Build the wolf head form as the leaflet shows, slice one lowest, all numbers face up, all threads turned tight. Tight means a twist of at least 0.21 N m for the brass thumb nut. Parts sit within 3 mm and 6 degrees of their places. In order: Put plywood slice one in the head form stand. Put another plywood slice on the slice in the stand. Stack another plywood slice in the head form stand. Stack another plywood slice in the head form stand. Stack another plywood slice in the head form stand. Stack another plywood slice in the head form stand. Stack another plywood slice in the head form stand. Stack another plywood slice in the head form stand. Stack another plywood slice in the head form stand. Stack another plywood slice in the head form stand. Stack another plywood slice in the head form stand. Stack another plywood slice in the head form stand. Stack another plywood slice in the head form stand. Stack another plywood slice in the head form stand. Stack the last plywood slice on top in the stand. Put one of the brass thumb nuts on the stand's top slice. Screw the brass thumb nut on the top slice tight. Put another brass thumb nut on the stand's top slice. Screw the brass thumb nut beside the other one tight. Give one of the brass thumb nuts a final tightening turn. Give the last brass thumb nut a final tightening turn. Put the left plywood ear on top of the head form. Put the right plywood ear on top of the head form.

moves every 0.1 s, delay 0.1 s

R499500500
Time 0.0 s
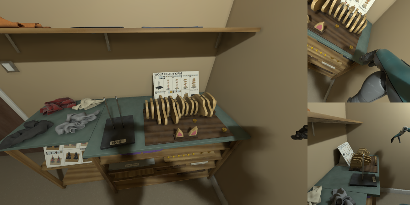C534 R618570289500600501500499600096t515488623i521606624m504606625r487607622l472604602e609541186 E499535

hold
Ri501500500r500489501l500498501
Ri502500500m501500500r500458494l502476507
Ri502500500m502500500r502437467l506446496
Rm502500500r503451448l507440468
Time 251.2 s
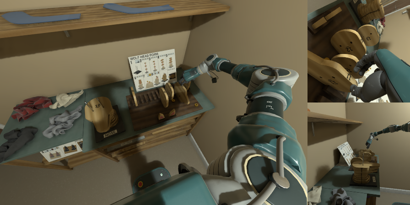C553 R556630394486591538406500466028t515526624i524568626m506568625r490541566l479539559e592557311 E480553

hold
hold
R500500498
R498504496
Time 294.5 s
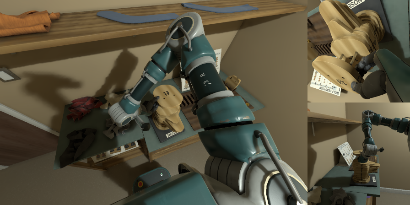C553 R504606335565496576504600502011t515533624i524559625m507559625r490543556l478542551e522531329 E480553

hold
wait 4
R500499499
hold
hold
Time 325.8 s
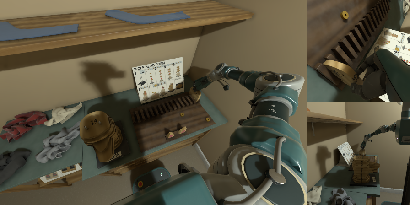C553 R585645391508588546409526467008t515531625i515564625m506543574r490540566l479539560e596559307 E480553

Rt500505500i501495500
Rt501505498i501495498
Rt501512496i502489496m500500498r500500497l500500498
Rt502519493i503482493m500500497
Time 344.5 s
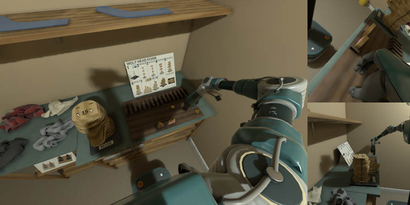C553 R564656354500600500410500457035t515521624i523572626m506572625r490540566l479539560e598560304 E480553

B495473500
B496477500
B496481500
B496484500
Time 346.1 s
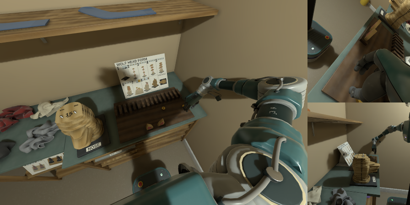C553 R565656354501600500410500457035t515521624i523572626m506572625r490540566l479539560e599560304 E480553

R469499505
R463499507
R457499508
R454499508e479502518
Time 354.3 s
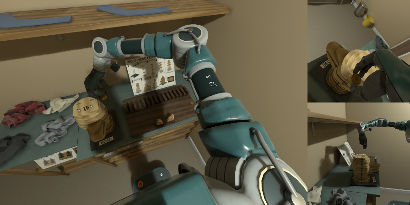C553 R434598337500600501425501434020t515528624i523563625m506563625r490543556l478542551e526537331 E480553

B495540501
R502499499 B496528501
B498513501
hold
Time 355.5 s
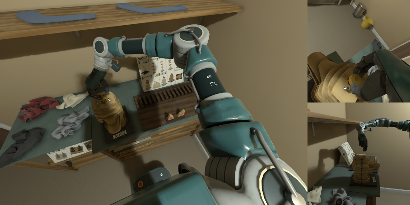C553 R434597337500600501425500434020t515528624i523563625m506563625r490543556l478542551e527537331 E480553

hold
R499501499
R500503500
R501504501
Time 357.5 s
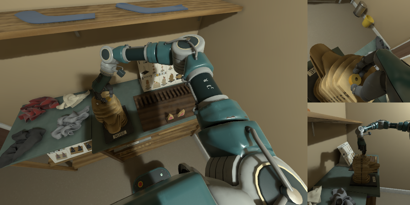C553 R436607341500600500425500434020t513528624i524563626m506564625r490543556l478542551e527543332 E480553

hold
hold
R499500499500522500500t502515496i498491497m500494498e513486500
R500500499500544499500t502517496i498490497
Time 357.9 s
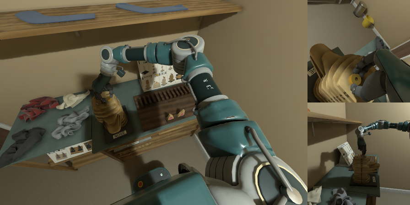C553 R436607341500600500422500437020t514528624i524563626m506563625r490543556l478542551e526543332 E480553

R501500498501550500500t502519495e517455493
R499501498501546500500m500493498e497443485
R499500498500537500500t503516495m500493497
R500500499500523500500t503515496i499491497m500494498
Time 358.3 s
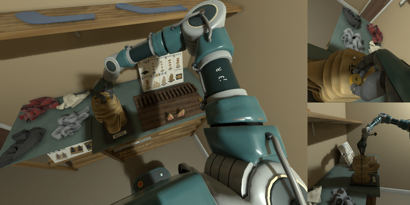C553 R435607341500600500400500501020t514528624i523563626m506563625r490543556l478542551e531525329 E480553

R500500499501514500500t503513497m500495498
R500500499501511500500i499492498
R500501498500511499500t503513497
R500500499500511499500t503512497m500496499
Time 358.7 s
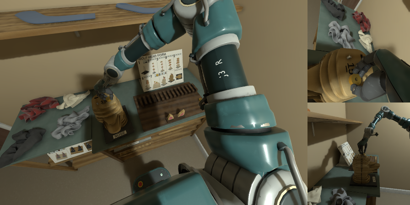C553 R436607341500600500403500523020t514528624i524563626m506563625r490543556l478542551e524510322 E480553

R500500499501511499500
R501501499501511499500t503511498i498493498e483488487
R501501499500511500500t503510498e493496495
R501501499500511500500m500496499e496499498
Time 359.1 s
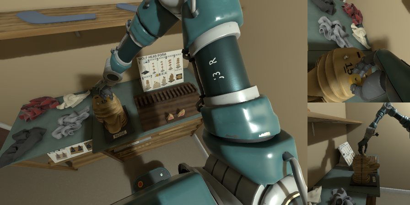C553 R436607341501600500407501538020t514528624i524563626m506564626r490543556l478542551e516502315 E480553

R501501499500514500500t503509498i499493498m500497499e495499497
R500501498500519500500t502508498i499493498e502506505
R500500498501522500500t501508498i499494498l500500501e509513512
R500500499501523500500r500500501e509517514
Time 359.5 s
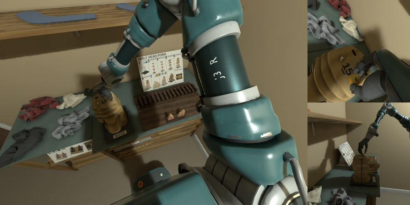C553 R436607341500600499418500558021t515528625i524563626m506564626r490543556l478542551e515502314 E480553

R500500499500524500500e505518513
R499500499500534500500t502510497i499493498m500496498e499524515
R499500499500546500500t502511497i498492498r500500499e491534517
R499500498501552500500t502513497m500496498l501500499e484546518
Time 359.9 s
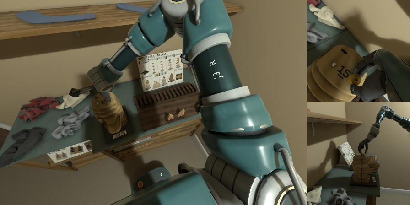C553 R436607341500600499444500583021t515528624i524563626m506563625r490543557l478542552e517509320 E480553

R499500498500554499500t502516496i498491497m500495498e474543510
R499500499500554499500
R499500498500553499500t502513497i499493498m500496499e464526494
R499502498501537499500t501506499i500497500m500498500e476528498
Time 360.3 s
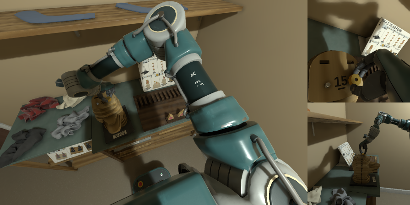C553 R436607341500600500528500596020t514528624i523562625m507563625r490543556l478542551e507525323 E480553

R500504498500516499500t501500500i500501500m500500499e491522502
R500505499500487500500t501498500i500501500m500501500e511512508
R500505499499462500500t501498500i499502500m500502500
R500502499499449500500t501498500i499503500m500502500
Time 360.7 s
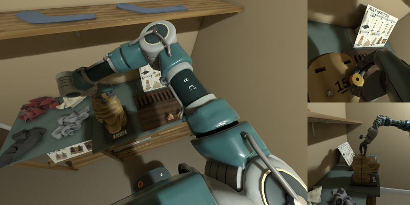C553 R436609341500600500535500594024t514526625i524564626m507565625r490543556l478542551e504533324 E480553

R500499499500446500500t500497500i500504500m500503500e544493512
R500499498500445500500t500497500
R500500498499445500500t500499500i500503500m500502500r500499504l500498502e546499508
R499500498499449501500t500501500l501498505
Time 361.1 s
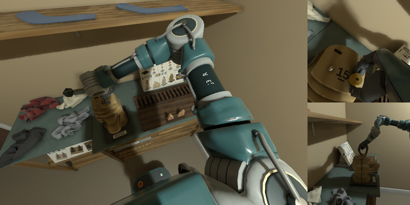C553 R436609341501600500468500595030t515523625i523568626m507568625r490543556l478542551e521531329 E480553

R499499498499454501500m500501500r500497504l500499504e531501503
R499499498499458501500r500498503l500499502
R499499499500463501500i501500500r500498503l500500502
R499499500500466501500r500500502
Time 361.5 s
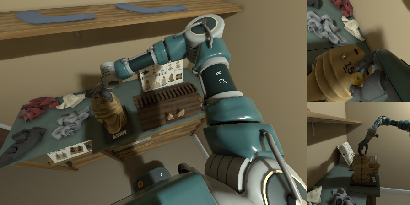C553 R436609341501600500412501547031t515524625i523570626m507569625r490540561l478540555e534532331 E480553

R498499499500467501500r500500502l500500502
R498499499499467501500r500500502l501499502e507537506
R498499498500466501500l501499502e506550505
R500500499500465501500t500502500i500497500m500499500r500501502l500500502
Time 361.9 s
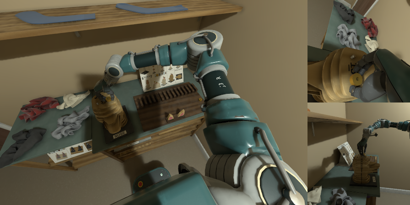C553 R436609341501600500400501500030t515524625i524569626m507569625r490540564l479539558e538540332 E480553

R500500499500459500500t500506500i500493500m500495500
R499498498500452500500l500500501e468544497
R498500497500462500500t500503500i500497499m500498500
R500502498500481500500t501509497i499495498m499498498r500500499l500500499
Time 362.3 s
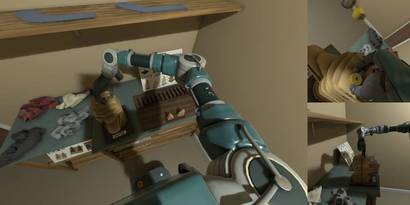C553 R436608340500600500418500442023t515526625i524564626m507565625r490540566l479539560e532558333 E480553

R500500499501509500500t501519494i498492497m499494497r500500497l501500497
R500500499501534499500t501524491i498489496m499491496e527492502
R500500499501544500500t502526491i498488496m500491497r500500497l501501497
R499500499501543500500t503525491i498487496m500490496r500500497
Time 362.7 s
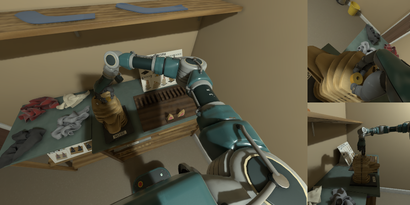C553 R436609341501600500407501463019t514530624i524564625m506564624r490540563l479539557e534561332 E480553

R498499499500540500500i498486496m500489496l500500498e514479501
R498499499500538500500i498487496m500490496r500500497l500500498e507475501
R499500499501537500500t503523492i498488496l500500498e501476500
R499500499501537500500t503521493i498490497m500492497r500500497l500501498
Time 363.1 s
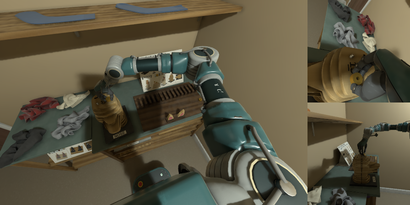C553 R436609341501600500402501519019t514529624i524563625m506564624r491540560l479540554e540552333 E480553

R499500499500540500500t503519494i498491497m499493498l500501498
R499500499500545500500t503518494r499501498
R499500499500549500500t503517494i498492497m500494497l500501499e469497499
R499500499500552500500t502516495l500501499
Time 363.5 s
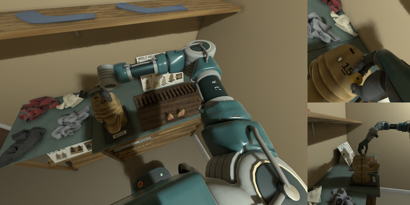C553 R436608341500600499431500572019t514529624i524563625m506564625r490541557l479541552e536547333 E480553

R499499499501554499500m500495498r500501499
R499499499501555499500t503521493i498490497m500493497e452502492
R499499499500555499500t502511497i499495499m500496499
R500499499500554499500t501500500i500501500m500499500r500499501e455507487
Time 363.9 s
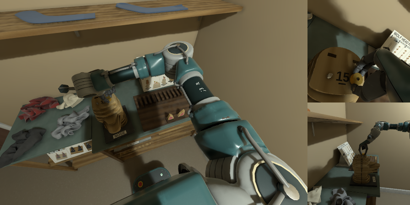C553 R436608341499600500503500600020t514529624i524563625m506564624r490542556l478542551e519547331 E480553

R500499499500530499500t501499500m500501500e473496491
R500499499500488499500t501499500i500502500m500502500
R501499498499458500500t501499500i500502500m500502500
R502500498499448500500t500498500i500503500m500502500
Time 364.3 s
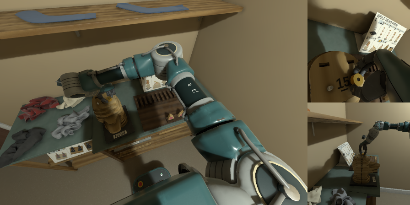C553 R436608341500600500519500598024t514526624i524564625m506566625r490541557l478542551e511546329 E480553

R501500499500446500500t500498500e546496509
R500500499500445500500m500500499
R499500498499447500500i500502500m500500499r500500502l500498502
R499500498499450500500m500501500r500500503l501498503e535503502
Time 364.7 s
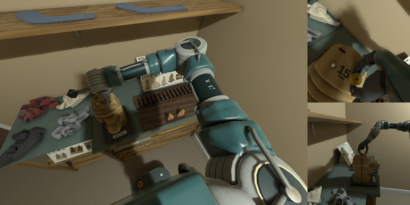C553 R436608341501600500444500583028t514524624i524567625m506567624r490541557l478542551e528545332 E480553

R499500498499453501500r500500503l501498503
R499499498499457501500m500501501l500499505
R499499499500461501500i500501500m500501501r500501504
R499499499500464501500r500500504l500500503
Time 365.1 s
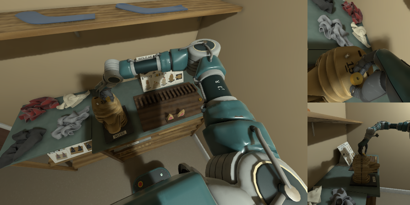C553 R436609341501600500405501531030t514524624i524568625m506569625r490541561l478539556e539546333 E480553

R499500499499464501500r500501503l501500502
R498499499499463501500r500500502e490534500
R498499499500460500500t501504500i500497500m500496500r500499502l500500501e483547497
R500500498500453500500i500496500m500495500l500500501
